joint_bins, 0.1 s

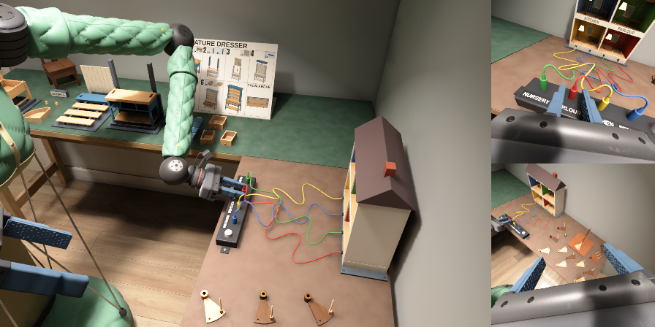R joints 37 74 -15 138 -104 71 1, 618 -331 1249, 67 35 -65, 67 -65 34, 110. L joints 67 54 -111 123 -19 -80 -68, 693 256 826, 93 14 -35, 15 -99 0, 30. Torso joints 725. Base. Camera 873 -541 1595, -16 76 -63, 98 19 -1

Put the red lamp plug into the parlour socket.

128 128 128 128 128 128 128 255 128 128 128 129 128 127 128 69 128 128 128 128
